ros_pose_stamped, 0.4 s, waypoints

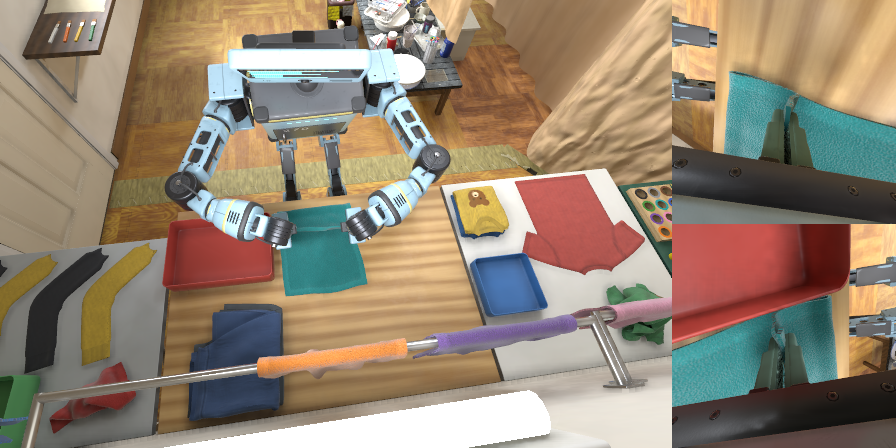R 461 -138 829, -43 1 -90, -90 0 43, 5. L 478 92 832, -43 -1 -90, 90 0 -43, 3. Base. Camera 939 -58 1835, -43 9 -90, 16 99 2
right_pose: {position: {x: 0.4608, y: -0.1383, z: 0.8290}, orientation: {x: 0.689, y: -0.691, z: -0.158, w: 0.154}}
right_gripper: {position: 0.0045}
left_pose: {position: {x: 0.4784, y: 0.0918, z: 0.8316}, orientation: {x: -0.688, y: -0.691, z: 0.161, w: 0.154}}
left_gripper: {position: 0.0031}
base: {forward: 0.0000, left: 0.0000, turn_left: 0.000}

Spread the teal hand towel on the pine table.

right_pose: {position: {x: 0.4666, y: -0.1388, z: 0.8129}, orientation: {x: 0.685, y: -0.689, z: -0.168, w: 0.166}}
right_gripper: {position: 0.0000}
left_pose: {position: {x: 0.4849, y: 0.0917, z: 0.8126}, orientation: {x: -0.685, y: -0.689, z: 0.170, w: 0.166}}
left_gripper: {position: 0.0000}
